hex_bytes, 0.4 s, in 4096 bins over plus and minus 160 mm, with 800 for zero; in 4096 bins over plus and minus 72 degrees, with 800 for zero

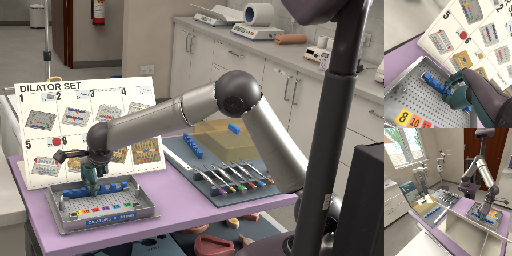R -219 657 1153, 9 99 7, -44 -2 90, 7, tips 15 36 124, 24 58 125, 7 58 126, -10 43 56, -22 41 51. Base. Camera 679, 3 36 93, 100 -8 0

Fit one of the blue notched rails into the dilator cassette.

804805807800800800D547E870A83481588F81D80889E827800800800800800800800800800
